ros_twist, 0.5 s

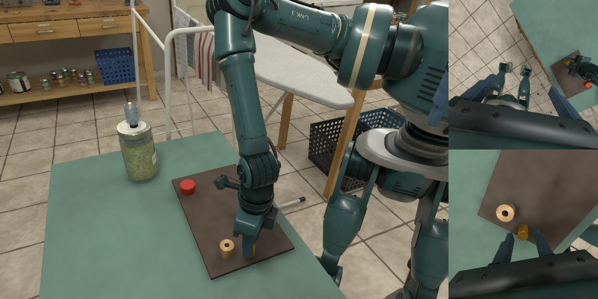R 386 -334 47, 0 0 -100, -100 0 0, 40. L 350 -44 402, 0 0 -100, 0 -100 0, 110. Base. Camera 794 -226 598, -75 -32 -58, -40 92 1

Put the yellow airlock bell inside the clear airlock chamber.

right_twist: {linear: {x: -0.001, y: 0.000, z: -0.001}, angular: {x: 0.00, y: 0.00, z: 0.00}}
right_gripper: {position: 0.000}
left_twist: {linear: {x: 0.000, y: 0.000, z: 0.000}, angular: {x: 0.00, y: 0.00, z: 0.00}}
left_gripper: {position: 0.110}
cmd_vel: {linear: {x: 0.000, y: 0.000}, angular: {z: 0.000}}
